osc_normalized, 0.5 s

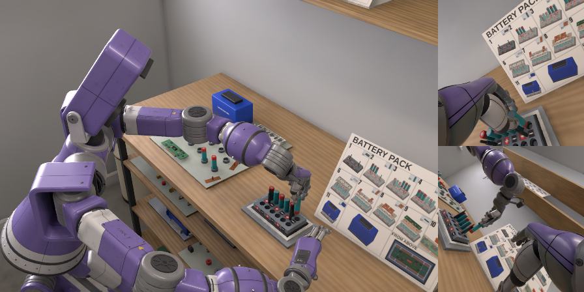R 657 -246 151, 56 48 -68, 21 71 68, 96, tips 15 -12 123, 21 106 124, 4 106 125, -13 107 122. L 665 2 129, -1 0 -100, -72 -69 0, 10, tips 15 -33 124, 24 -58 126, 6 -58 125, -10 -42 56. Base. Camera 367 -1087 1105, 4 82 -57, 100 -8 -3

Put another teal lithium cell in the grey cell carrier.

[0.000, 0.000, 0.000, 0.000, 0.000, 0.000, -1.00, 0.000, 0.000, 0.000, 0.000, 0.000, 0.000, 0.000, 0.000, 0.000, 0.000, 0.000, 0.000, 0.006, -0.001, -0.078, 0.000, -0.001, 0.018, 1.00, 0.000, 0.000, 0.000, 0.000, 0.000, 0.000, 0.000, 0.000, 0.000, 0.000, 0.000, 0.000, 0.000, 0.000, 0.000]
